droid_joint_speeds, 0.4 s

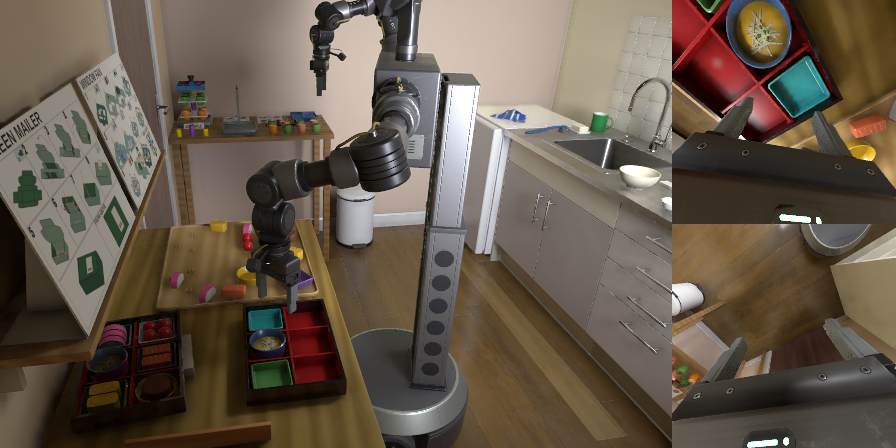R joints -9 127 11 122 -69 31 135, 364 -483 348, 0 0 -100, 0 100 0, 110. L joints 93 91 -112 106 -72 -5 -18, 313 603 85, 0 1 -100, 85 -53 0, 82. Torso joints 819. Base. Camera 78 1567 753, 9 -90 -43, -99 -11 2

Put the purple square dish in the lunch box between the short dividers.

[-0.01, -0.01, -0.01, 0.00, 0.01, -0.02, 0.00, 0.00, 0.02, -0.29, -0.20, 0.70, 0.09, -0.29, 0.67, 0.61, 0.005, 0.000, 0.000, 0.000]
